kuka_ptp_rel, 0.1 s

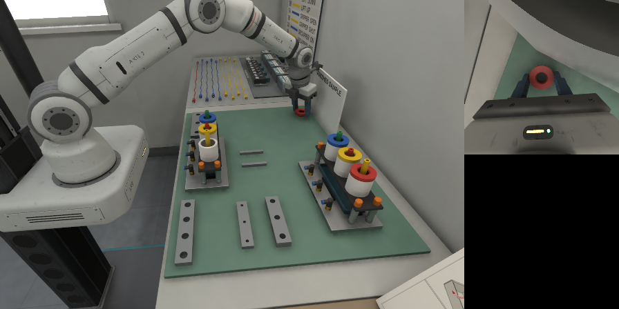R joints -26 60 62 2 44 -8, 736 331 850, 21 13 -97, 53 -85 0, 50. Torso joints 488. Base. Camera 416 -538 1302, 4 80 -59, 100 -7 -3

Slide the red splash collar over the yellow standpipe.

PTP_REL {A1 -0.01, A2 -1.16, A3 0.09, A4 -0.05, A5 1.03, A6 0.07}
GRIP(43.8)
